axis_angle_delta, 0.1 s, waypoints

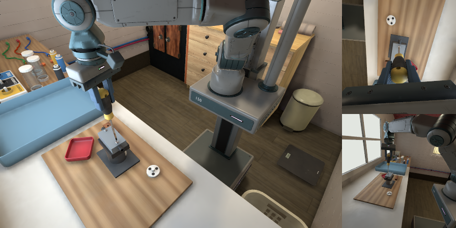R 619 -72 298, 0 1 -100, 98 18 1, 29. Camera 793 328 616, -54 -50 -67, -68 74 0

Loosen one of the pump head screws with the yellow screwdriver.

position: 0.0 0.0 -0.1; rotation: -0.01 0.01 -1.00 29.5; gripper: 2.0
